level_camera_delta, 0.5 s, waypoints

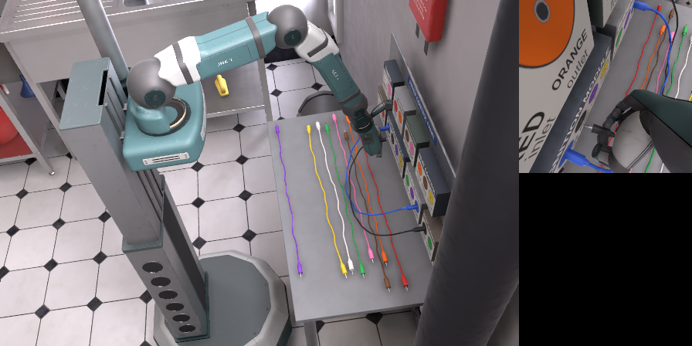R 223 1252 1139, 35 68 65, 1 69 -72, 2, tips 18 34 106, 18 57 108, 6 45 64. Camera 1359, -10 76 64, 99 13 0

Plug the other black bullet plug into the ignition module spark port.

R511499501503510501498t500503498i500497498m500500500
